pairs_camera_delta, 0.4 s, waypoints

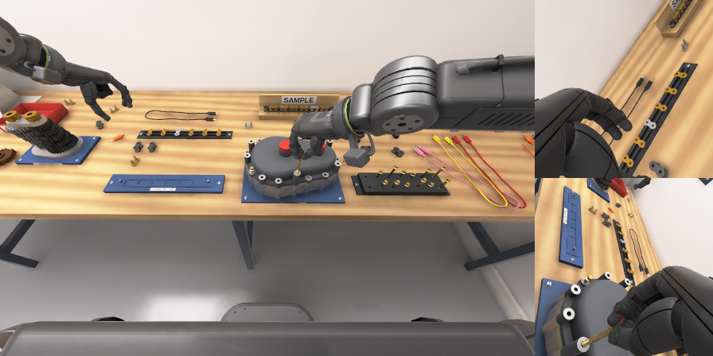R 73 -49 414, -4 51 86, -81 -52 28, 0, tips 12 34 104, 20 46 105, 5 46 105, -8 36 47, -18 35 43. L -360 -164 472, 1 60 80, -39 73 -55, 46, tips 13 -10 104, 20 -69 105, 5 -68 105, -8 -34 55, -18 -32 50. Base. Head 0 53. Camera 1349, 0 -60 -80

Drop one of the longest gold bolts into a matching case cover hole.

R: position x=+0 y=+7 z=+10 rotation rx=+0.0 ry=-0.1 rz=+0.0 thumb thumb_x=+2 thumb_y=+7 thumb_z=-2 index index_x=-1 index_y=-5 index_z=-2 middle middle_x=+0 middle_y=-3 middle_z=-2 ring ring_x=+0 ring_y=+0 ring_z=+0 little little_x=+0 little_y=+0 little_z=+0 | L: position x=+0 y=+0 z=+0 grip=+1 thumb thumb_x=+0 thumb_y=+0 thumb_z=+0 index index_x=+0 index_y=+0 index_z=+0 middle middle_x=+0 middle_y=+0 middle_z=+0 ring ring_x=+0 ring_y=+0 ring_z=+0 little little_x=+0 little_y=+0 little_z=+0
